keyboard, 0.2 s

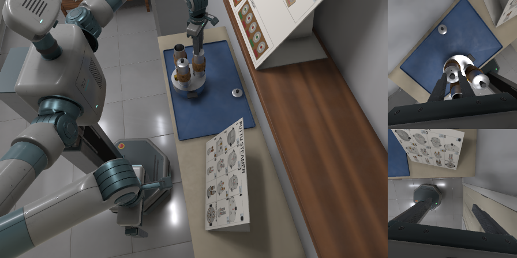R -163 735 141, 0 100 0, 1 0 -100, 128. L -11 917 917, 0 100 0, -42 0 -91, 34. Base. Camera 1209, -3 88 47, 100 4 0

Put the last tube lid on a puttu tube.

L> d8 r14 s2
